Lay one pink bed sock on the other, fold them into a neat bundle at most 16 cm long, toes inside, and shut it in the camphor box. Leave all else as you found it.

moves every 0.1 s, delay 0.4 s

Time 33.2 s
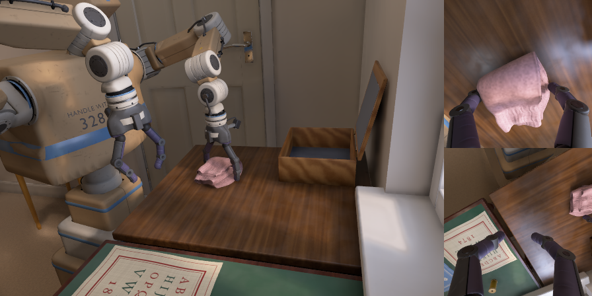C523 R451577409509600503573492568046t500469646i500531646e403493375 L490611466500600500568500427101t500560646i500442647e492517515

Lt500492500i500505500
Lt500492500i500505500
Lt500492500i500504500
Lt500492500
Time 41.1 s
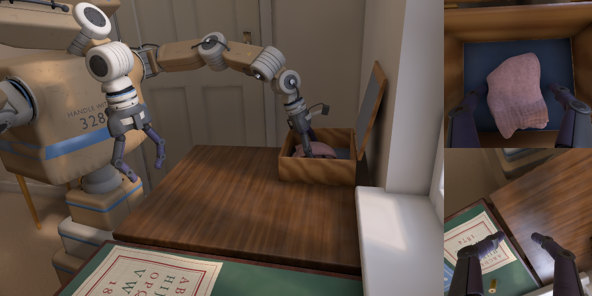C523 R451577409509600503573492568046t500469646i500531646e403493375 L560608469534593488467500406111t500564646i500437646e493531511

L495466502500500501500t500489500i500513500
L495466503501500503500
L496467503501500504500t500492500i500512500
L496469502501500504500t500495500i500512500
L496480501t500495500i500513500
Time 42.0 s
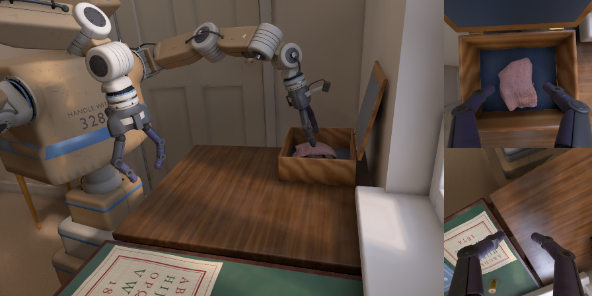C523 R451577409509600503573492568046t500469646i500531646e403493375 L559590470530595489467500406082t500551646i500453646e489524507

Lt500489500i500505500
Lt500488500i500504500
Lt500499500i500502500
Lt500494499i500514497
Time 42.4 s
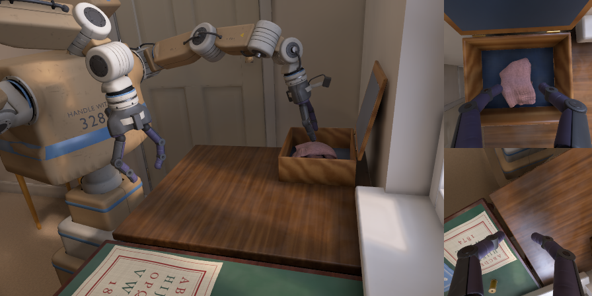C523 R451577409509600503573492568046t500469646i500531646e403493375 L559588469529595490467500406063t500544646i500465646e488523506

Lt500498500i500501500
L499507502t500492499i500509498
L501518503t500497500i500495501
L503525504
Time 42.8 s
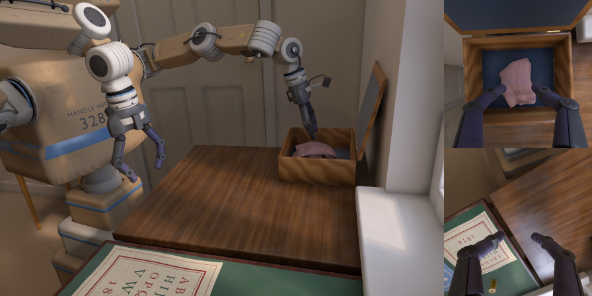C523 R451577409509600503573492568046t500469646i500531646e403493375 L559588469529595490467500406043t500532646i500472647e488523506

L503526504
L502522503i500497501
L500516502t500500501
L498513502e500515497
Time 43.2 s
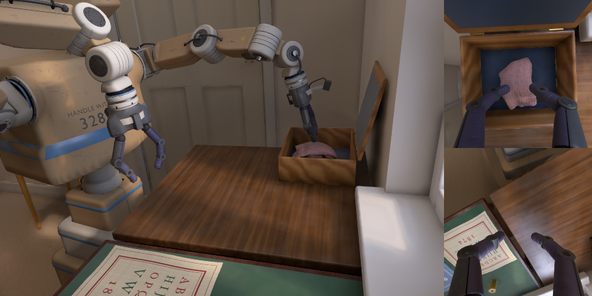C523 R451577409509600503573492568046t500469646i500531646e403493375 L559590470529595490467500406033t500528645i500479645e489525506

L498511502
L497509502
hold
Lt500501500
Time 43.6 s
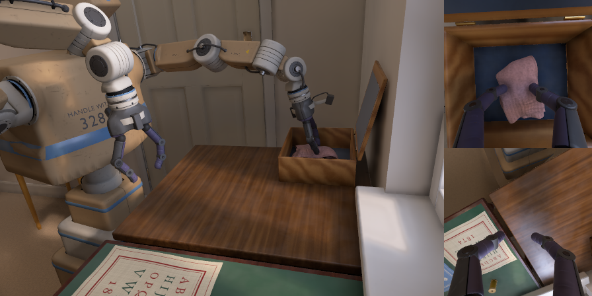C523 R451577409509600503573492568046t500469646i500531646e403493375 L561601470529595490467500406037t500527646i500473647e490532506

hold
hold
L495489503i500499500
L491474504
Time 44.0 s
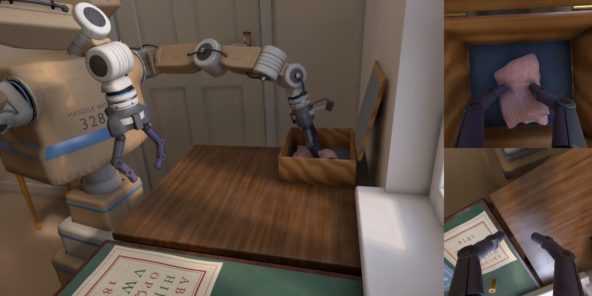C523 R451577409509600503573492568046t500469646i500531646e403494375 L561604470529595490467500406037t500527646i500473647e490535506

L488462504
L486459505i500501500
L488460506499499500500t500499500i500501500
L493462507497496500500
L498470507494492499500
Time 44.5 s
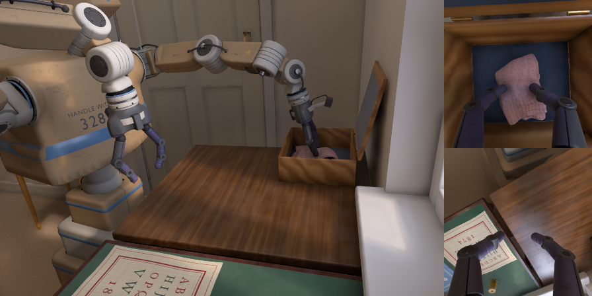C523 R451577409509600503573492568046t500469646i500531646e403494375 L560600471529595490467500406038t500528646i500473647e490530507

L502478506490489498500
L505481507487486497500
L507482507486485497500
L509482506486485497500
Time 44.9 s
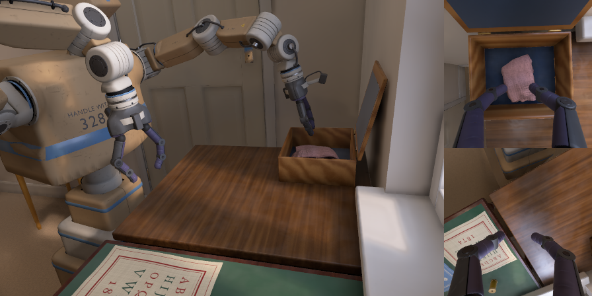C523 R451577409509600503573492568046t500469646i500531646e403494375 L557584472530595488469498405037t500527646i500473647e490518512

L510483505487486497500
L510482505486485497500
L510482505486485497500
L509483505487485497500
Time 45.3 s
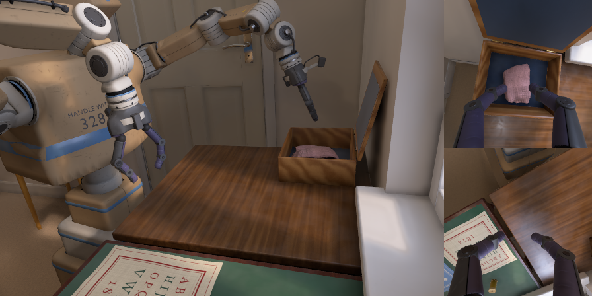C523 R451577409509600503573492568046t500469646i500531646e403494375 L560576474536591479487483402037t500527646i500473647e494513525

L509483505487486497500
L510483505486486497500
L510483505486485496500
L510483504487485496500
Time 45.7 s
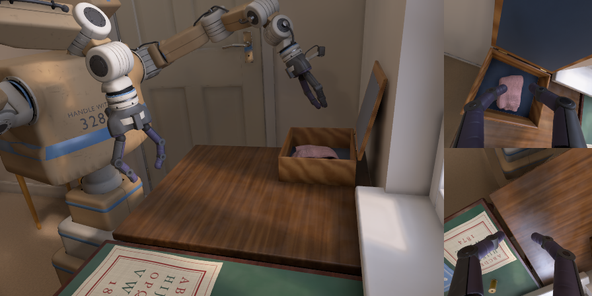C523 R451577409509600503573492568046t500469646i500531646e403494375 L565569475544585470506464407037t500527646i500473647e496512535

L510483504487485497500
L510483504487485497500
L510483504486485497500
L509483504487486496500
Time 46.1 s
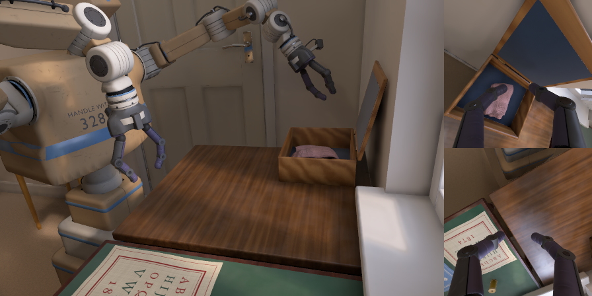C523 R451577409509600503573492568046t500469646i500531646e403494375 L570562477554577465523447419037t500527646i500473647e497513543

L510482504487486496500
L510482503487485496500
L510483504486485497500
L509483503486485497500
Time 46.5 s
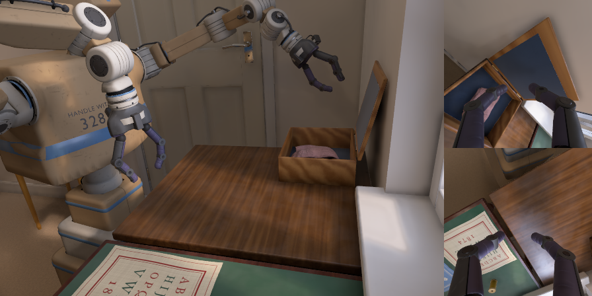C523 R451577409509600503573492568046t500469646i500531646e403494375 L575555478564568464537432437037t500527646i500474647e498514546

L510483504487485497500
L508485503489487497500
L505488502492491497500
L502492501495495498500
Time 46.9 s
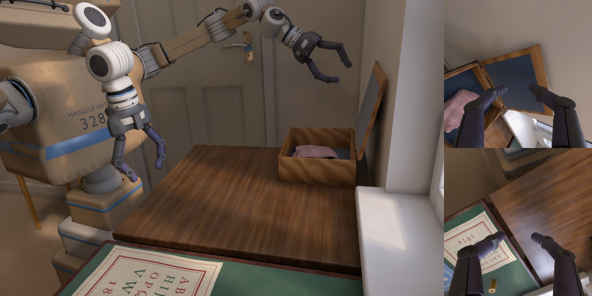C523 R451577409509600503573492568046t500469646i500531646e403494375 L580549480574558466545420459037t500527646i500474647e498515548

L500496500498498499500
L499498500
hold
hold
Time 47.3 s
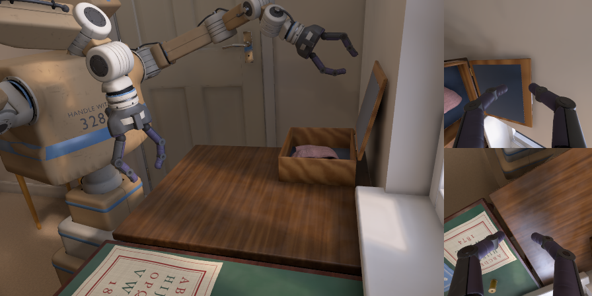C523 R451577409509600503573492568046t500469646i500531646e403494375 L584543481581551471548414481037t500527646i500474647e498515546

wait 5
L498498499
hold
hold
hold
L506501499
